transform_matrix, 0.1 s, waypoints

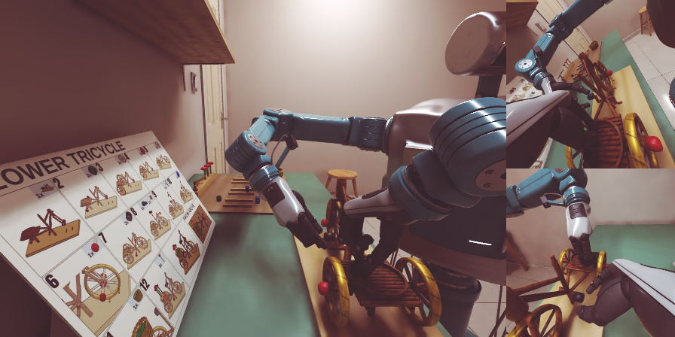R 543 -183 881, -55 43 -72, 73 66 -17, 14, tips 15 27 124, 15 68 126, 7 43 74. L 582 -86 891, 0 -2 -100, 29 96 -2, 0, tips 9 -40 123, 16 -55 125, 6 -44 74. Base. Camera 923 10 1121, -69 -67 -25, -69 72 -1
right matrix: -0.398 0.734 -0.550 0.543 0.620 0.657 0.429 -0.183 0.676 -0.171 -0.717 0.881; gripper: 0.014; thumb: 0.015 0.027 0.124; index: 0.015 0.068 0.126; middle: 0.007 0.043 0.074
left matrix: -0.957 0.292 0.001 0.582 0.292 0.956 -0.017 -0.086 -0.006 -0.016 -1.000 0.891; gripper: 0.000; thumb: 0.009 -0.040 0.123; index: 0.016 -0.055 0.125; middle: 0.006 -0.044 0.074
base: 0.000 0.000 0.000

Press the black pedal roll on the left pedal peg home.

right matrix: -0.396 0.734 -0.552 0.537 0.620 0.657 0.430 -0.173 0.678 -0.172 -0.715 0.881; thumb: 0.015 0.026 0.123; middle: 0.007 0.044 0.073
left matrix: -0.957 0.291 -0.003 0.586 0.291 0.957 -0.002 -0.086 0.002 -0.003 -1.000 0.875; gripper: 0.004; thumb: 0.019 -0.035 0.126; index: 0.014 -0.066 0.128; middle: 0.006 -0.044 0.075
